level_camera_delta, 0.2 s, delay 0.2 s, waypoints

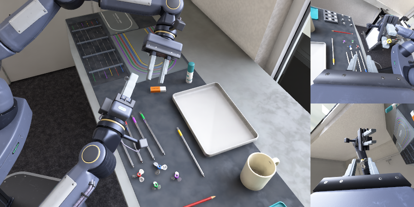R -58 499 513, 29 -21 93, -35 89 30, 35. L 7 549 583, -21 58 -79, -93 -38 -3, 28. Camera 777, 1 75 66, 100 -1 0

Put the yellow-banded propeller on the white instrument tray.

R500500499500500500494 L471448512466505507500
